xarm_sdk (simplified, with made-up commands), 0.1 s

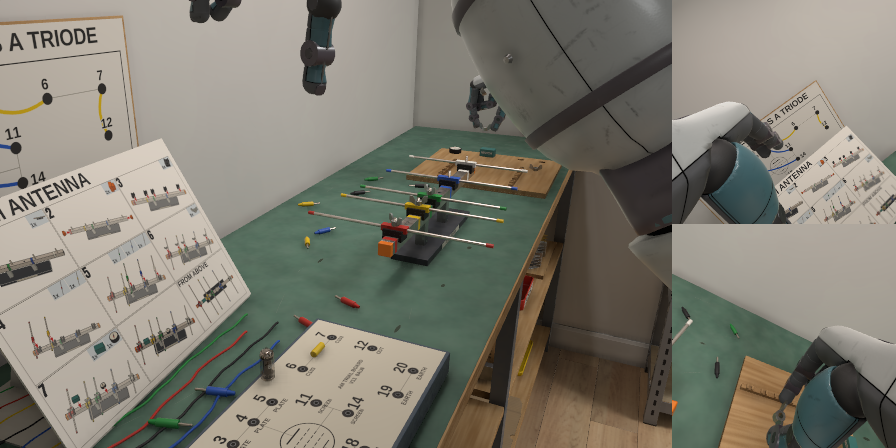R 646 -495 173, 4 -2 -100, 97 -22 4, 15, tips 21 32 153, 23 81 155, 9 55 79. L 625 547 451, 41 -7 -91, -89 16 -42, 119, tips 21 14 152, 30 -130 154, 6 -130 154. Base. Camera 286 1056 498, 42 -83 -37, -89 -45 0
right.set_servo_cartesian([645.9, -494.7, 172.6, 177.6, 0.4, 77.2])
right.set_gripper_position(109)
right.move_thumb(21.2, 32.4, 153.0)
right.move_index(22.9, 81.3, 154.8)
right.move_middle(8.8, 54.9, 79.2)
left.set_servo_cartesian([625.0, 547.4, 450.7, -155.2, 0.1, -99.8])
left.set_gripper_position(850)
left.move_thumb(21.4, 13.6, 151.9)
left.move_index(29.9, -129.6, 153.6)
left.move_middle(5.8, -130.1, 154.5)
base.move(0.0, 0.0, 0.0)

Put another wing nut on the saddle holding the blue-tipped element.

right.set_servo_cartesian([646.1, -452.8, 173.6, 177.5, -0.3, 87.2])
right.set_gripper_position(3)
right.move_thumb(22.4, 45.0, 150.1)
right.move_index(24.7, 69.8, 152.3)
right.move_middle(8.8, 54.9, 79.1)
left.set_servo_cartesian([625.2, 547.6, 452.2, -155.0, 0.1, -99.8])
left.move_thumb(21.4, 13.5, 151.9)
